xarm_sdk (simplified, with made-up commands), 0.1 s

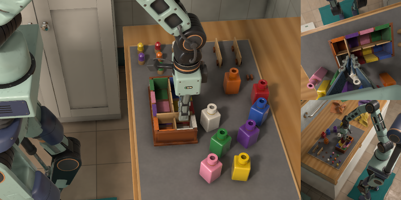R 477 -76 74, 1 0 -100, 0 100 0, 3. Base. Camera 333 -857 1037, 5 65 -76, 100 -8 0
arm.set_servo_cartesian([477.3, -75.7, 73.5, -180.0, 0.5, -179.9])
arm.set_gripper_position(16)
base.move(0.0, 0.0, 0.0)

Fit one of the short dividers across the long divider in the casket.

arm.set_servo_cartesian([477.3, -75.7, 58.5, -179.9, 0.5, -179.9])
arm.set_gripper_position(0)
